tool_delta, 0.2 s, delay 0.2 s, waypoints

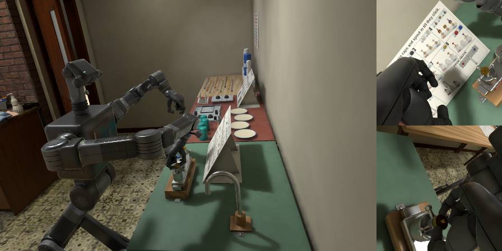R -120 615 1053, 0 100 -1, -87 0 -50, 9, tips 17 29 106, 18 63 108, 7 44 70, -10 40 62, -21 40 56. L -111 455 1344, 0 100 0, -87 0 49, 19, tips 17 -23 107, 17 -71 108, 7 -43 74, -10 -40 66, -21 -39 60. Base. Camera 747, -4 36 93, 99 11 0

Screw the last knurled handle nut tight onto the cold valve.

R501499501500500595491t501510496i502489495m500500495r500500497l500500497 L501500500500500500499t500500500i500500500m500500499r500500499l500500500 B500500500
